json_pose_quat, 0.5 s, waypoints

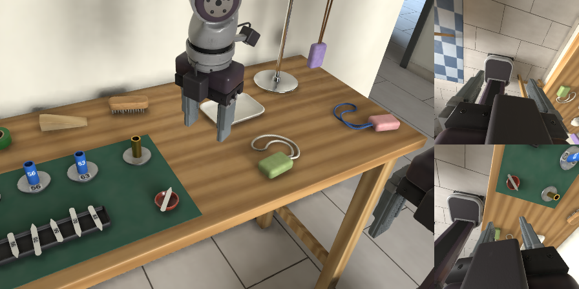R 453 -416 173, -6 -5 -100, 39 -92 2, 55. L 411 -56 210, 0 0 -100, 0 -100 0, 94. Camera 753 12 553, -47 -62 -63, -83 56 7
{"right": {"position": [0.453, -0.416, 0.173], "rotation": [0.019, 0.979, 0.199, -0.034], "gripper": 0.055}, "left": {"position": [0.411, -0.056, 0.210], "rotation": [0.001, -1.000, 0.000, 0.000], "gripper": 0.094}}

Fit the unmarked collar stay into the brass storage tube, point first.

{"right": {"position": [0.551, -0.401, 0.053], "rotation": [0.062, 0.917, 0.389, -0.064], "gripper": 0.035}}
